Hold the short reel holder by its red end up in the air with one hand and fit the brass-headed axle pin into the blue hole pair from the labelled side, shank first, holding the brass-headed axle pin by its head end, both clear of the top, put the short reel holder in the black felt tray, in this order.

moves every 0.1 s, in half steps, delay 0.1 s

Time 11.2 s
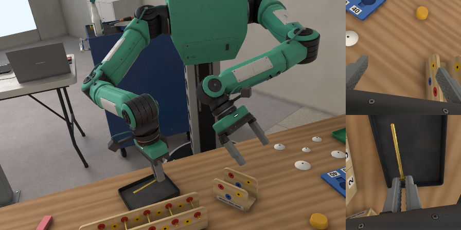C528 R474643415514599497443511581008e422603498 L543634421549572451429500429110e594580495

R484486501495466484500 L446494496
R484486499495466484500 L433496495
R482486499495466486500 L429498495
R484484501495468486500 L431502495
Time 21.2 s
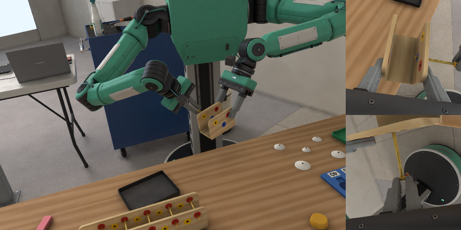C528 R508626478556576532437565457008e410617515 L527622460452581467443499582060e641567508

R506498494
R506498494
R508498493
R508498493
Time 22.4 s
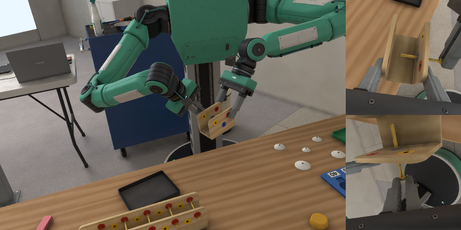C528 R512626473556576532437565457008e415617511 L527622460452581467443499582060e642567508

R506498496
R502498498
hold
hold
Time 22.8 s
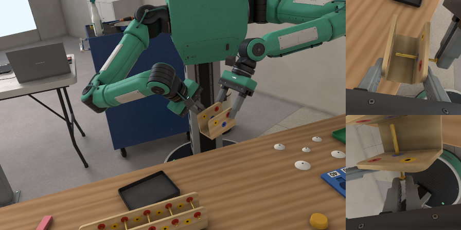C528 R513626471556576532437565457008e416617510 L527622460452581467443499582060e642567508

hold
R502498502
R506498498500502500500
R508498493500504500500
R508498493
R506498494
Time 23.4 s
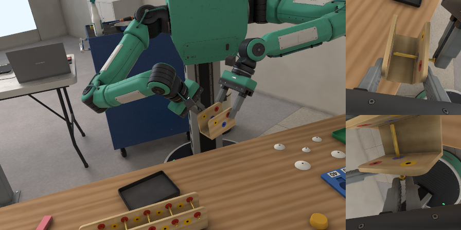C528 R514626470557576532436565458008e417617509 L527622460452581467443499582060e642567508

R506498494
R508498493
R508498495
R506498496
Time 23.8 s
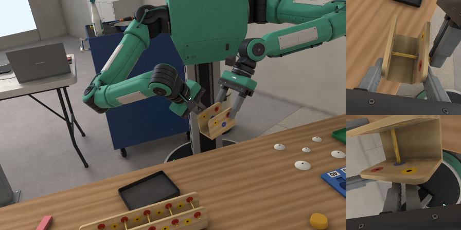C528 R515626468557576531436565458008e418617508 L527622460452581467443499582060e642567508

R506498494
R506498494
R506498494
R508498493
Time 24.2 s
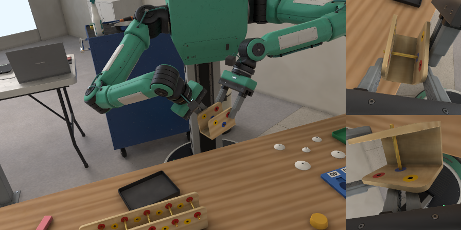C528 R516626466557576531436565458008e420617507 L527622460452581467443499582060e642567508

R508498493
R506498496
hold
hold
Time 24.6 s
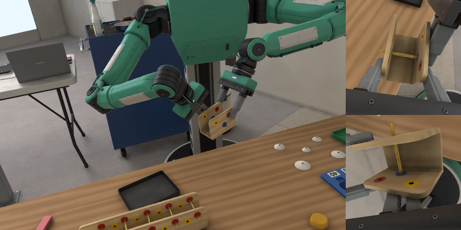C528 R517626465556576532436565458008e421616506 L527622460452581466443500582060e642567508

hold
R500498502500500500500
hold
hold
hold
R500498502
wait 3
R502498502500500500512
hold
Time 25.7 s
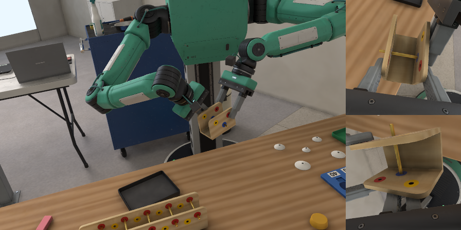C528 R517626465556576532436565458008e421616506 L527622460452581466443500582060e642567508

L500498504
hold
R500498502
R498498504
R495498508498502500500
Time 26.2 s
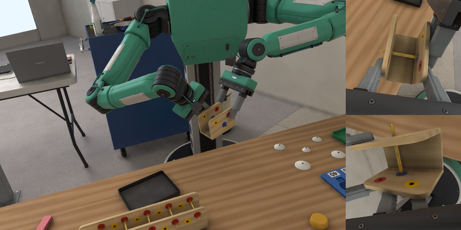C528 R517626465556576532437565458020e422616506 L527622460452581467443500582060e642567508

R484496521
R470494532 L500498500
R455490543 L496498498502500502500
R442486552 L490498495504498506500
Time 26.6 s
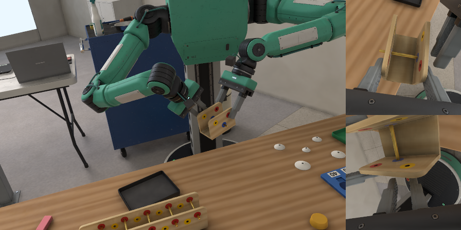C528 R512625470556577531436564458020e417617509 L527622460451581467443499582060e642567508

R428484559 L481498487509496509500
R419482564 L472500478513494513500
R417480566 L460500469517494517500
R422480562 L451502464519492519500
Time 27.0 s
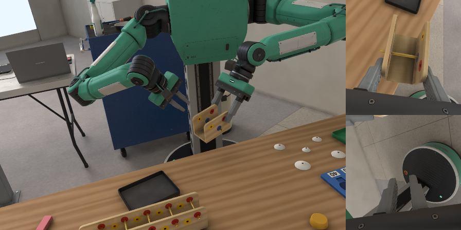C528 R496621483557577530436564458020e401614521 L522622456446579472441487579060e639570506

R434484553 L447504460517492519500
R447486544 L443506456513492517500
R464490531 L440508454509492513500
R479494518 L438512454505492512500
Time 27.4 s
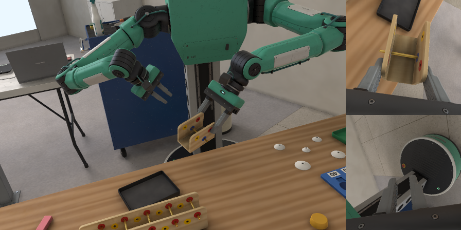C528 R482618494557577530436564458020e386607535 L509624446437575479439469573060e628577502

R491496509 L438516454501492508500
L439518456496494504500
L439518458490494501500
L439522458486494497500
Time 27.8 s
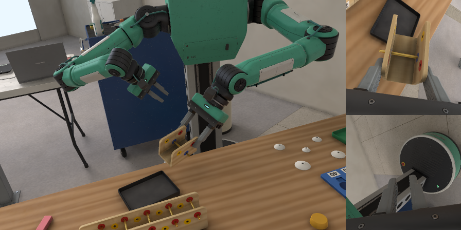C528 R480618495556577531436564458020e384605538 L495628436435572476437466570060e612582497

L441524460483494493500
L443526462479494490500
L445526464477496486500
L449526468477496484500
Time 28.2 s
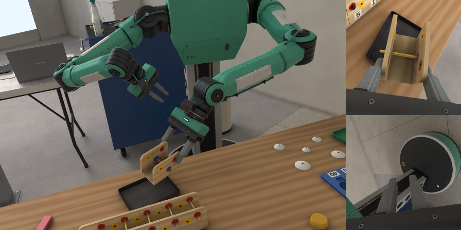C528 R480618495556577531436564458020e384605538 L481635426441572465433479571060e595583495

L460522475479496486500
L470514480481498487500
L483508487485498491500
L490504495492498495500
